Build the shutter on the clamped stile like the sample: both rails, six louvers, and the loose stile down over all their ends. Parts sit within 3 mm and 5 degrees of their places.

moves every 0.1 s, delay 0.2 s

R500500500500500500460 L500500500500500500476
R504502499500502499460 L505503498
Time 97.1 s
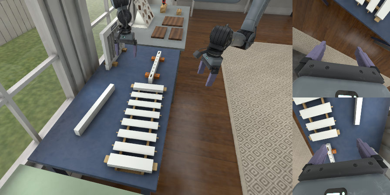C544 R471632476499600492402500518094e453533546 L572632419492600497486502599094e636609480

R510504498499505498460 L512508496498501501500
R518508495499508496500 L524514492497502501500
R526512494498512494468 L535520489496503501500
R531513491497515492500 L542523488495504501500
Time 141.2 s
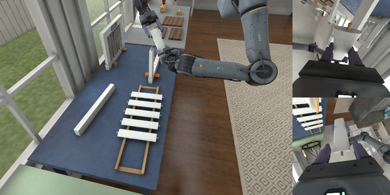C544 R514603487539548422592471528058e546545593 L523622477475512596408528472046e613602390

R499500500500500500460
R499500500500500500490
R500500500500500501490
R500500500500500501490
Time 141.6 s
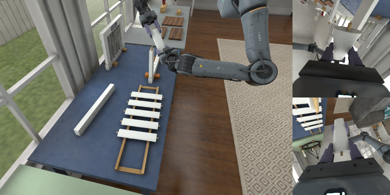C544 R514603487539548422591471528047e546545593 L523622477475512596408529472046e613602390

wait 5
L501500500500501500519
hold
hold
hold
hold
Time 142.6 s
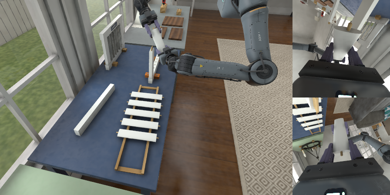C544 R514603487539548422592471528047e546545593 L523622477475512596408528472046e613602390

hold
L499500500
hold
L501499495
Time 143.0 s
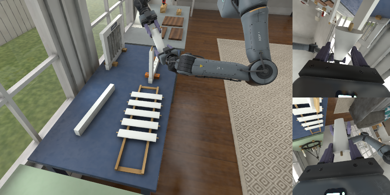C544 R514603487539548422592472528047e546545593 L523622477475512596408528473065e613602389

L504498486
R501501500501502500500 L506498473500499499500
R502504501503504500500 L507499459499498499500
R503508503506507501500 L505504452496496498500
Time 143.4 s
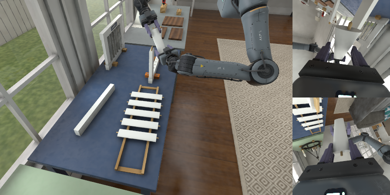C544 R514603487539549422592472528047e546545594 L524621473475512596408528473065e615599387

R504512504509510502500 L499513451493492496500
R505514506511512502500 L493520455491489494500
R506515506512513502500 L490524458490488493500
R506514506512513502500 L488525459489488493500
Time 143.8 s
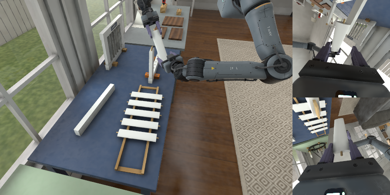C544 R516608489526560424595472510047e548544599 L524626450466523591414531460065e623591383

R506514506513513502500 L488525459488488493500
R506515507513513502500 L489525459488487493500
R506515507512512503500 L489525458488487493500
R507514507512513503500 L489524459489487493500
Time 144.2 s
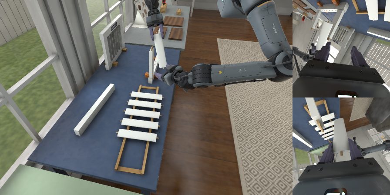C544 R518615491509574433596475485047e549542601 L519637432453542578427530439065e625588381

R507514507512513502500 L489524458489487493500
R506514507512513502500 L490525458488488493500
R506514508512513502500e495490486 L490524458488488493500
R507514508512513502500 L490524458489487493500
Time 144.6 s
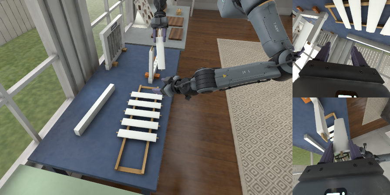C544 R521620494496584445592482466047e548540599 L515647416446557562441527424065e625587380

R507513508512513503500 L490524458489487493500
R500515513512512503500 L491524458488487493500
R487515521510510502500 L491523457488487493500
R477514525507507501500 L491524458489488493500
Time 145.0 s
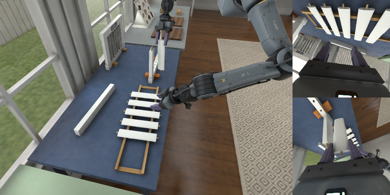C544 R523627499482592466583496444047e545537591 L511659395443574537462516409065e621585379

R475510523 L490525458489488493500
R480506517 L490525464490489494500
R487504510e502499505 L488525474492492495500e480507498
R493502505 L490522486495495497500e483508499
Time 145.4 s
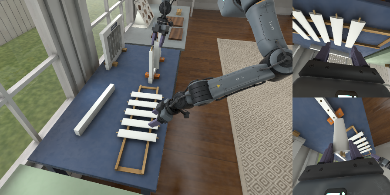C544 R514632508479594473579500439047e546538593 L507668379446583517478505403065e613586378

R496500502 L492513494
R498499501 L496507500
L497504501
L499503501
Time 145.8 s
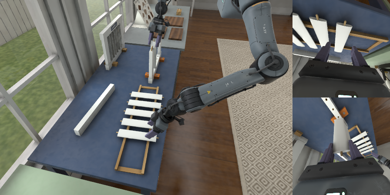C544 R511632510479594473579500439047e546538594 L503676373448585509484500401065e607589378

hold
hold
hold
R500505501 L496506501
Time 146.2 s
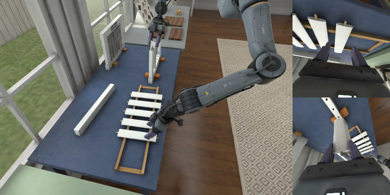C544 R512633510479594473579500439047e546538594 L502677374448585509484500401065e607589378

R500510501 L492514502
R500510501 L486523504
R500509500 L483528504
R499508500 L484524503
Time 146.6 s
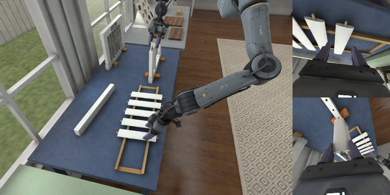C544 R512636510479594473579500439047e546540594 L499683374448585509484500401065e602593381

R500508500 L489518503
R501509500 L495509501
R500510500
R500506500
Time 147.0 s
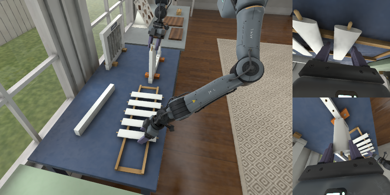C544 R511640510479594473579500439047e546542593 L494691376448585509484500401065e595597385

hold
hold
R500501500500500500511 L500500500500500499460
L500500500500500499460
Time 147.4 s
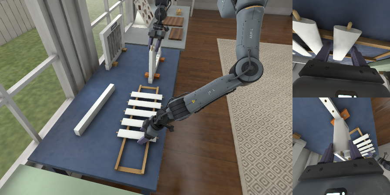C544 R511641510479594473579500439047e546543593 L494691376448585509484500401065e595597385

L500500500500500500460
hold
hold
L500500500500500500460
